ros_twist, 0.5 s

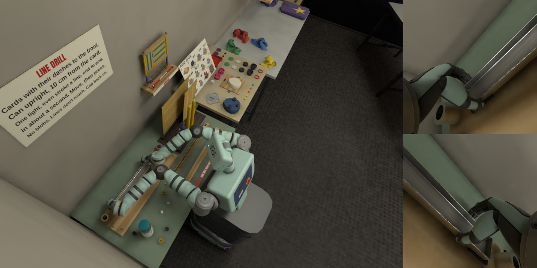R 615 157 37, 0 -1 -100, 100 9 0, 46, tips 13 7 104, 17 66 105, 3 66 105. L 590 485 37, 0 0 -100, -100 -8 0, 46, tips 13 -8 105, 17 -66 106, 3 -67 106. Base. Camera 62 590 1481, 22 -50 -84, -84 -54 10

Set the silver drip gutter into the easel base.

right_twist: {linear: {x: 0.000, y: 0.000, z: 0.000}, angular: {x: 0.00, y: 0.00, z: 0.00}}
right_gripper: {position: 0.063}
right_thumb: {thumb_x: 0.000, thumb_y: -0.022, thumb_z: 0.000}
right_index: {index_x: 0.000, index_y: 0.027, index_z: 0.000}
right_middle: {middle_x: 0.000, middle_y: 0.027, middle_z: 0.000}
left_twist: {linear: {x: 0.000, y: 0.000, z: 0.000}, angular: {x: 0.00, y: 0.00, z: 0.00}}
left_gripper: {position: 0.063}
left_thumb: {thumb_x: 0.000, thumb_y: 0.023, thumb_z: 0.000}
left_index: {index_x: 0.000, index_y: -0.025, index_z: 0.000}
left_middle: {middle_x: 0.000, middle_y: -0.024, middle_z: 0.001}
cmd_vel: {linear: {x: 0.000, y: 0.000}, angular: {z: 0.000}}
